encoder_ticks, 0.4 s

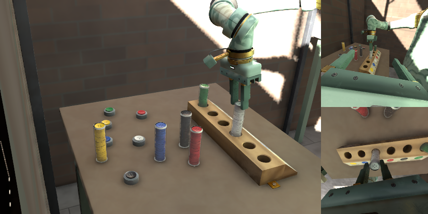R joints 74 50 -76 117 -134 112 29, 396 -197 149, -9 7 -99, -1 -100 -7, 31. L joints 0 50 -5 133 -76 59 -85, 333 126 270, 14 -99 -7, -99 -13 -10, 110. Torso joints 360. Base. Camera 988 420 562, -43 -77 -46, -88 48 2
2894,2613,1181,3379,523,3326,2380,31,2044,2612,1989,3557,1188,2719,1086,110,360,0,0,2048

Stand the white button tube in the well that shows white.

2858,2610,1170,3365,503,3287,2387,21,2043,2612,1989,3557,1188,2719,1086,110,360,0,0,2048
